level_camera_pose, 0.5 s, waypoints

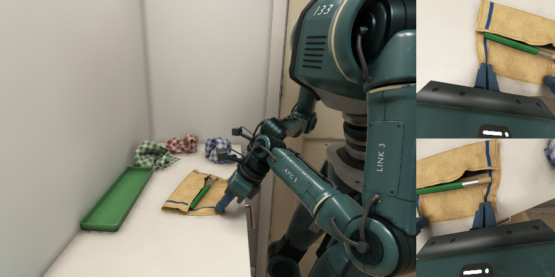R 76 408 798, -53 83 17, 30 -1 96, 2. L 32 408 645, -53 83 16, 29 1 96, 2. Base. Camera 1208, 0 32 95, 100 0 0
R519602449447583517530499596002 L508602411447583516529501596002 B500500500

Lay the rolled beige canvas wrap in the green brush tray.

R504591454489599504530499596000 L493591416488599502530502596002
